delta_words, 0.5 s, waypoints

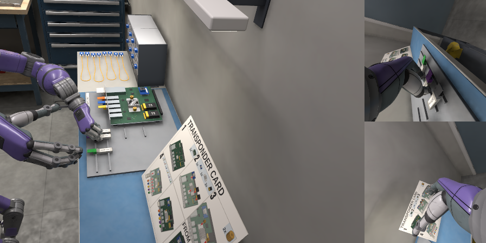R -195 401 454, 72 27 65, 57 30 -76, 96, tips 15 -12 123, 21 106 124, 4 106 125, -13 107 122. L -236 783 865, 62 77 16, -25 0 97, 4, tips 15 -33 124, 15 -61 125, 7 -44 71, -10 -40 63. Base. Camera 815, 7 61 79, 99 -11 0

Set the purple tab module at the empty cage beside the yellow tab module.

R right 0 L left 27 up 52 away 68 tipaway 0 close 4t501486495i502513495m500500495r500499496 B500500500
